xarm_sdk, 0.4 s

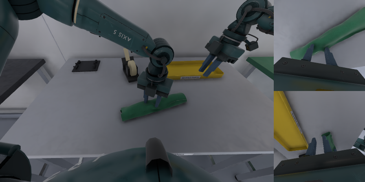R 522 -214 126, -6 25 -97, -96 -29 -1, 22. L 396 -9 44, 0 1 -100, -32 -95 -1, 37. Base. Head 8 45. Camera 109 11 390, 70 10 -71, 14 -99 0
right.set_servo_cartesian([521.5, -213.6, 125.6, -179.3, 15.2, -73.0])
right.set_gripper_position(168)
left.set_servo_cartesian([396.0, -8.7, 44.3, -179.5, 0.3, -18.5])
left.set_gripper_position(284)
base.move(0.0, 0.0, 0.0)
head.move(8.0, 45.3)

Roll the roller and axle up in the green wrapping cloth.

right.set_servo_cartesian([522.0, -213.5, 125.5, -179.3, 15.2, -73.0])
left.set_servo_cartesian([415.1, 0.7, 40.1, -179.7, 0.3, -18.7])
left.set_gripper_position(283)
